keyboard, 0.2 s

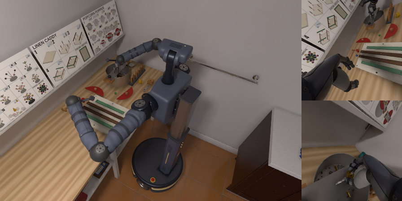R -233 1093 1338, -10 99 6, -17 -8 98, 20, tips 16 29 125, 24 64 126, 7 65 125, -10 43 56, -22 42 51. L -391 966 749, 0 100 0, 39 0 -92, 41, tips 16 -19 124, 24 -75 125, 6 -75 125, -10 -41 66, -21 -39 60. Base. Camera 2090, 5 75 66, 100 -7 0

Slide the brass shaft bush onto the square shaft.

R> f2 x15
